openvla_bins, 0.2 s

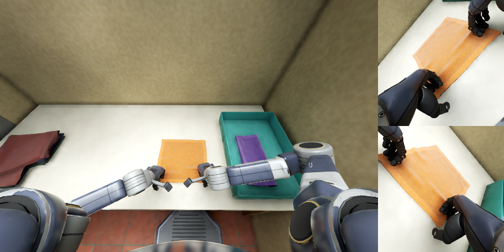R 71 270 644, 6 78 62, -22 -60 77, 45, tips 15 19 124, 19 79 123, 4 79 124, -12 75 121, -28 76 109. L -148 281 635, -5 78 62, -21 60 -77, 45, tips 15 -19 124, 20 -79 124, 4 -79 124, -13 -74 122, -27 -77 109. Base. Head 0 52. Camera 695, 0 -62 -78

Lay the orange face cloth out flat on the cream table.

129 129 127 129 128 128 128 128 128 128 129 128 129 128 127 129 128 127 128 128 128 128 128 130 126 130 128 128 128 128 128 128 128 128 128 128 129 129 128 128 128 128 128 128 128 128 128 128 128
